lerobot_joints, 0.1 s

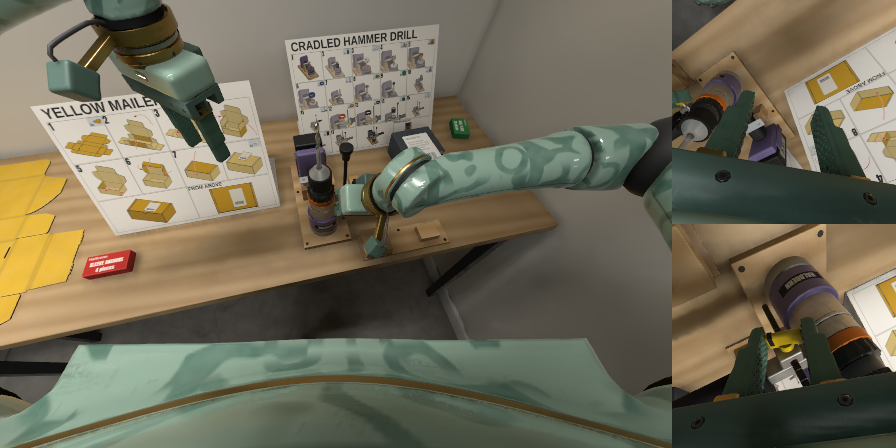R joints 83 33 -101 125 67 -74 115, 402 -29 127, 37 36 -85, -20 93 31, 30. L joints 98 45 -75 115 150 -133 88, 400 185 309, -1 0 -100, 54 84 -1, 50. Torso joints 394. Base. Camera 115 -2 555, 51 0 -86, -1 -100 0
{"right_j1.pos": 83.2, "right_j2.pos": 33.3, "right_j3.pos": -100.7, "right_j4.pos": 125.5, "right_j5.pos": 66.7, "right_j6.pos": -74.5, "right_j7.pos": 115.1, "right_grip.pos": 27, "left_j1.pos": 98.3, "left_j2.pos": 44.8, "left_j3.pos": -74.6, "left_j4.pos": 115.2, "left_j5.pos": 149.5, "left_j6.pos": -132.7, "left_j7.pos": 88.1, "left_grip.pos": 46, "t1.pos": 393.7, "forward.pos": 0.0, "left.pos": 0.0, "turn_left.pos": 0.0}

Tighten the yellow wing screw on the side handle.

{"right_j1.pos": 73.8, "right_j2.pos": 43.5, "right_j3.pos": -95.3, "right_j4.pos": 125.4, "right_j5.pos": 57.8, "right_j6.pos": -50.9, "right_j7.pos": 104.7, "right_grip.pos": 24, "left_j1.pos": 98.2, "left_j2.pos": 45.0, "left_j3.pos": -74.6, "left_j4.pos": 115.2, "left_j5.pos": 149.6, "left_j6.pos": -132.7, "left_j7.pos": 88.0, "left_grip.pos": 46, "t1.pos": 393.6, "forward.pos": 0.0, "left.pos": 0.1, "turn_left.pos": 0.0}
